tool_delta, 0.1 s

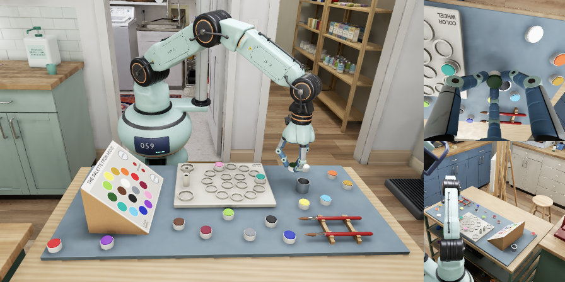R 276 504 836, 1 100 -1, 93 -1 -36, 26, tips 0 -21 146, 19 11 146, -18 10 146. Base. Camera 591, 1 45 89, 100 -3 0

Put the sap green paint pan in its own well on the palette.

R460463496500500505485t500508497i490493495m509495496 B500500500
